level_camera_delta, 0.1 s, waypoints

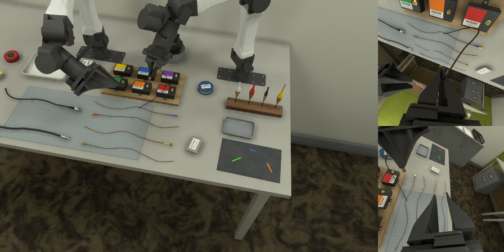R -200 720 663, 77 52 -37, -1 -57 -82, 24. L -94 758 746, -37 83 -43, 93 28 -25, 3. Camera 928, 3 82 58, 100 -4 0

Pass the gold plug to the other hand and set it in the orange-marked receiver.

R441495481498518500500 L485542541545443491497
